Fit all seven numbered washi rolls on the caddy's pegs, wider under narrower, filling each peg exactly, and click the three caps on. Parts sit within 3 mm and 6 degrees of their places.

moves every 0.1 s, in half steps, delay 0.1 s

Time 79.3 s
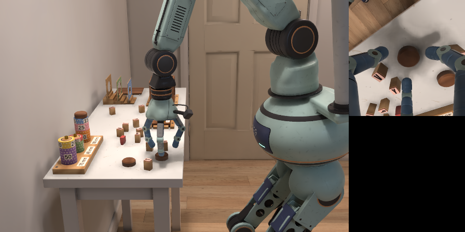C519 R485615526500600500409499458060t500462646i533519646m467519647e522475541

R496534501t500504500i496498500m504498500
R498522500t500504500i496498500m504497500
R500510500t500504500i497498500m504497500
Rt500504500i497498500m504498500
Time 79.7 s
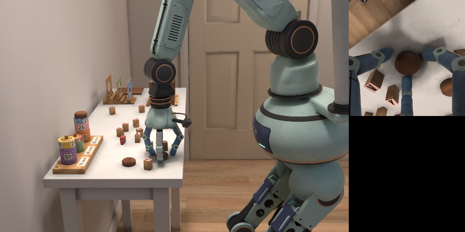C519 R485620526500600500409500458050t500467646i528517646m471517646e518478540

Rt500504500i497498500m504498500
Rt500504500i497498500m504498500
Rt500504500i497498500m504498500
Rt500504500i497498500m504498500
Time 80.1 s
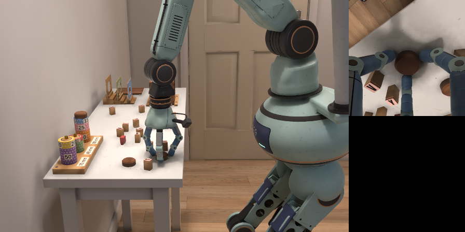C519 R485620526499600500409499458042t500472646i525515646m474515646e518478540

Rt500504500i497498500m504498500
Ri497498500m499500500
Rt500499500i501500500m501500500
R502500500t500503499i495497498m506497498
R502490500t500507497i491494496m512494496
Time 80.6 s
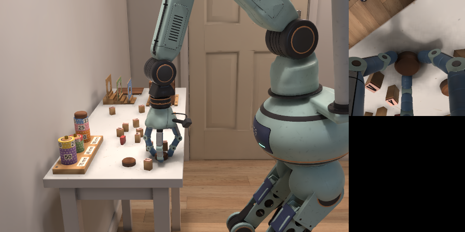C519 R485620526499600500409499458037t500475646i523513646m476514646e518478540

R500476500t500510496i487492494m514492494
R500454500m512493495
R492438501
R464438503500506498500
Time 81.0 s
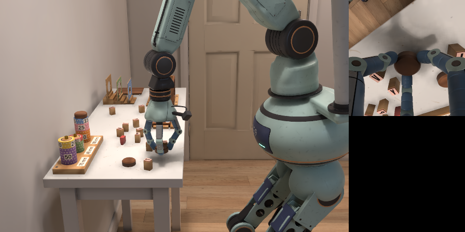C519 R484611526499600500409499458034t500476646i522512645m478513646e524472542

R432448507502512498500i488494495
R413468510502516500500
R403480511500520500500
R400486510500522500500
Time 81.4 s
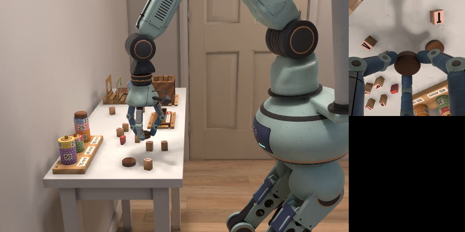C519 R470603527500600500406500467034t500476646i522512645m478513646e523473544

R399486512500524500500
R399488512500524502500
R399488512500522502500
R400488510500522502500
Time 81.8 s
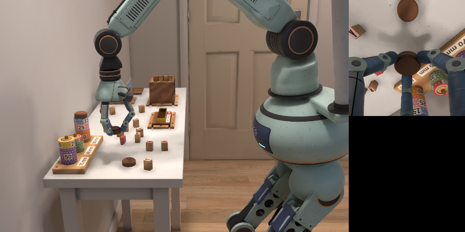C519 R445600530501600500401501486034t500476646i522512645m478513646e512484545

R401488512500522502500
R411494510500520502500
R422500509500518502500
R442506506500512502500
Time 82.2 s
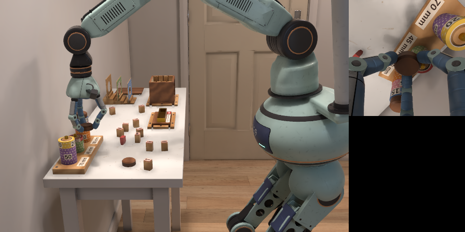C519 R426598532501600500400501501034t500476646i522512645m478513646e503498546

R462508503
R482506500
hold
R500500500
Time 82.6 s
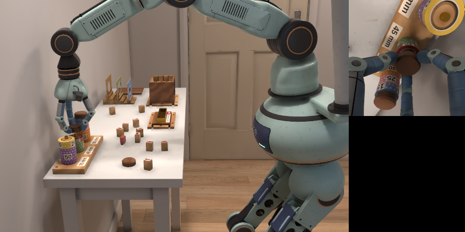C519 R421599533500600500400500503034t500476646i522512645m478513646e500504546

hold
Rt500512495i485492493m514491493
R498508502t500519491i476487487m523485487
R496516503t500521490i474485485m526484484
R498516500t500521490m527484484
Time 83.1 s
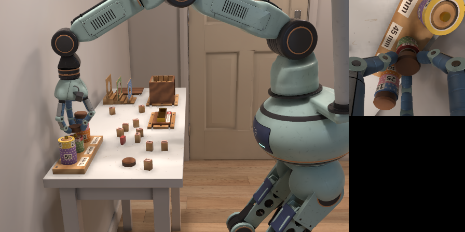C519 R420601533500600500400500503033t500477645i521512645m478512646e499505546

R500514500m527485484
R500512500
R500512500
R500512500
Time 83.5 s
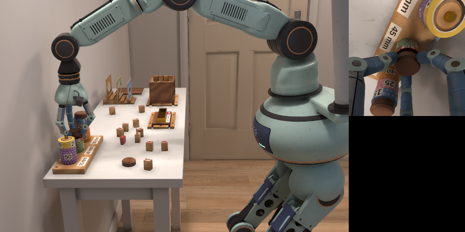C519 R420603533500600500400500503032t500477645i521512645m478512646e499506546

R500514500
R500516500
R500520500
hold
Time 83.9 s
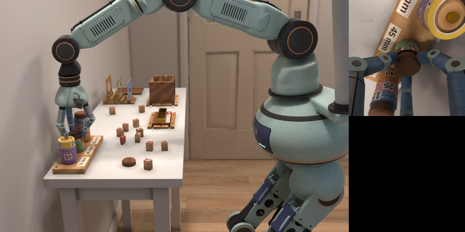C519 R420605533499600500400499503032t500477645i521512645m478512645e498507546

hold
R500514500
R500508500
R500502500
R500496500
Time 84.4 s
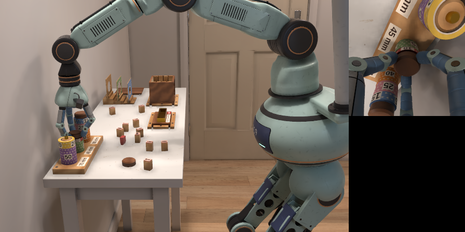C519 R420604533500600500400500503032t500477645i521512645m478512645e499507546

R500494500
Ri474485485
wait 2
Rt500511496i486492494m515492494
Rt500501500i499500500m501500500
Rt500498500i502501500m498501500
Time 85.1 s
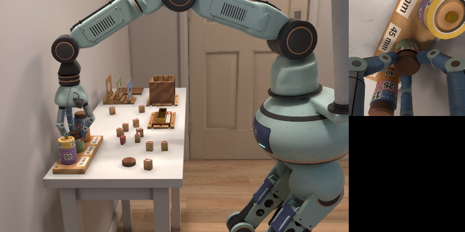C519 R420604533500600500400500503034t500476646i521513646m477512646e499506546

Rt500496500i503502500m497502500
Rt500489500i509505500m491505500
Rt500487500i511506500m489507500
Rm493505500
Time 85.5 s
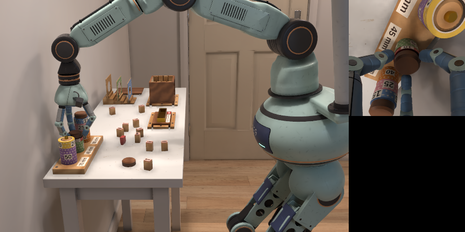C519 R420604533500600500400500503053t500465646i529517646m469517646e499506546

Rt500496500i504503500
hold
Ri501500501
R500490500
R500472500
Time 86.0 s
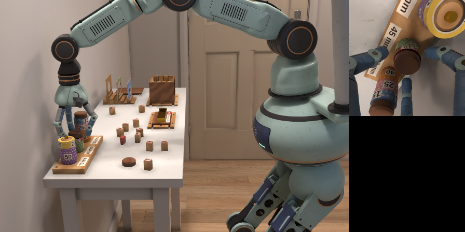C519 R420603533500600500400500503062t500461646i534520647m467519646e499506546

R502450500
R508432497
R529444488
R559478476
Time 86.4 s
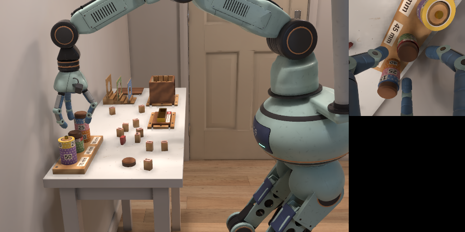C519 R423591532500600500400500503062t500461646i534519647m467519646e503497546

R578510469
R584528466
R584534466
R584536466
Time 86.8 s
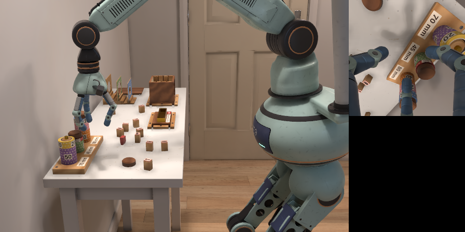C519 R440596525499600500400499503062t500461646i534519647m467519646e511486543

R584538466
R582538466
R571542470
R553550476
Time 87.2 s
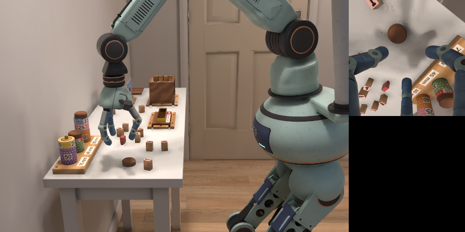C519 R458605518499600500400499503062t500461646i534519647m467519646e516481539

R531550488
R514540496
R504528499
hold
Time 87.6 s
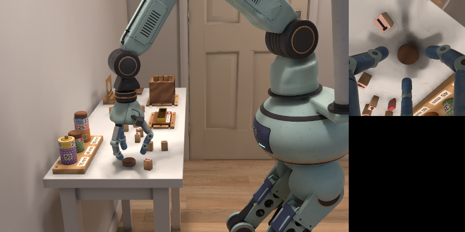C519 R462613516500600500400500503062t500461646i534519647m467519646e514484537

R500502500
hold
hold
R500518500t500504501i495498500m504498501
R500534502
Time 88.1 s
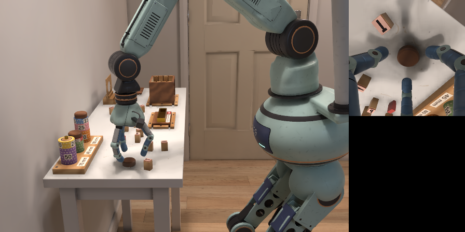C519 R462614516500600500400500503062t500461646i534519647m467519646e513485537

R498532502t500505500i495497500m504498500
R498522500t500506500i495497500m505497500
R500512500t500506500i495497500m505497500
Rt500506500i495497500
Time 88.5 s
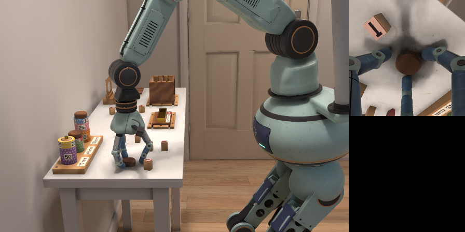C519 R462620516500600500400500503049t500468647i528516647m472516647e511488536

Rt500506500i495497500m505497500
Rt500506500i495497500m505497500
Rt500506500i495497500m505497500
Rt500506500i499500500m501500500
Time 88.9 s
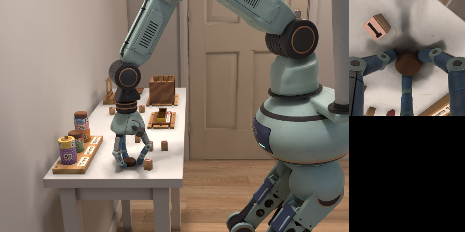C519 R462620516500600500400500503038t500475647i524513647m476514647e511488536

Rt500503499i497499499m504498499
Rt500506497i491495496m509495496
Rt500510496i486492494m515491494
R500502500t500511495i484491493m516491493
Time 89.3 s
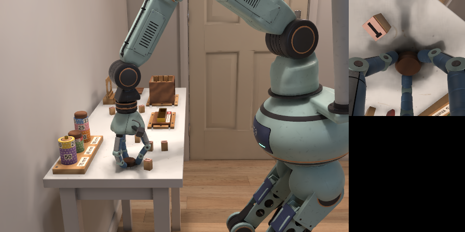C519 R462620516500600500400500503035t500477646i523513646m477513647e511488536

R502490500i485492494
R500474500i485493494
R498452500
R492434501
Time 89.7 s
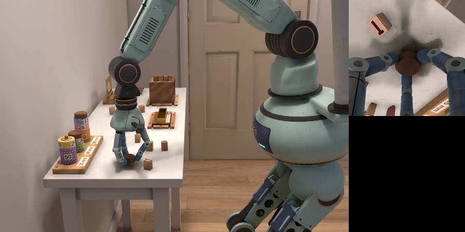C519 R462615516500600500400500503034t500478646i523512646m477513646e514485537

R467426498
R439432494
R418442493
R406450493
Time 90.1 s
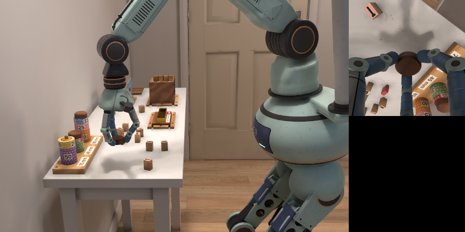C519 R450599515500600500400500503034t500478646i523512646m477513646e514483539

R404462493500502500500
R402470493
R408482494
R418496493
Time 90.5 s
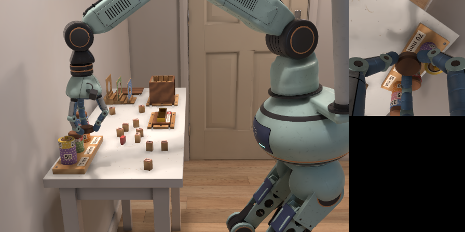C519 R432593514501600500400501504034t500478646i523512646m477513646e508492538

R441504494
R459506496
R480504499
Ri484494494
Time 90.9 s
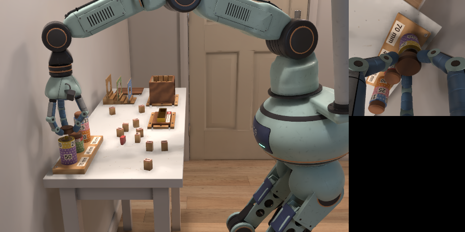C519 R420593513500600500400500504034t500478646i523512646m477513646e500507537

hold
R500500500
Rt500512495i482492492m519490491
R498508498t500519491i473486485m528485484
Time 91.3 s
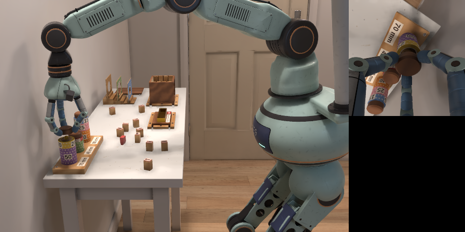C519 R420593513500600500400500504034t500478646i522513646m477513646e500507537

R498516498t500521489i470485482m531484481
R498516498
R500514500
R500512500t500520490
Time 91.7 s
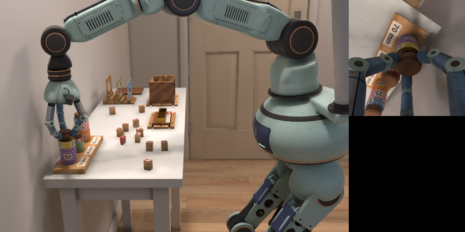C519 R420596513500600500400500504032t500479645i522513646m477513646e500509537

R500514500m530484482
R500520500
R500526500
R500522500t500517492i469490483m532485482
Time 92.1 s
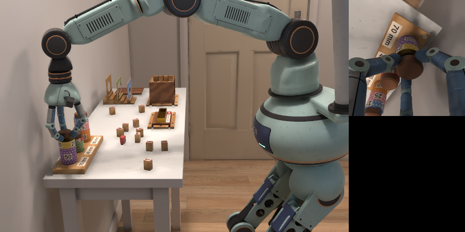C519 R420598513500600500400500504022t500486642i518507644m479510645e499510537

R502518500t500513493i475489486m527486484
R503516495t500503499i491496496m521489489
Rt500498502i498500501m513494495
R503510495t500497502i499500501m512494495
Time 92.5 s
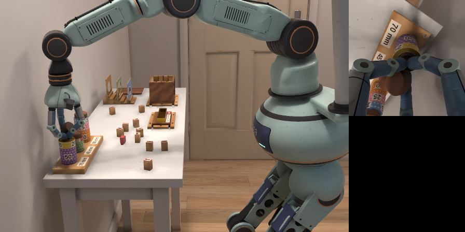C519 R419599513499600500400499504010t500491640i509504639m481509644e499510537

R503506495t500497502i500501501m511495496
R503498495t500497501i500501501m510495495
R503492495t500498501i501501502m510496496
Rt500498501i502501502m509496496
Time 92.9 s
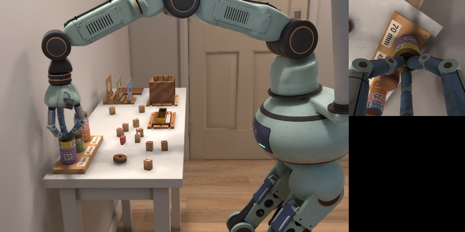C519 R419598513500600500400500504014t500487642i509505641m481510645e499510537

hold
Ri501501500m508496496
Rt500499500i501501500
Rt500498501i501501501m507496497
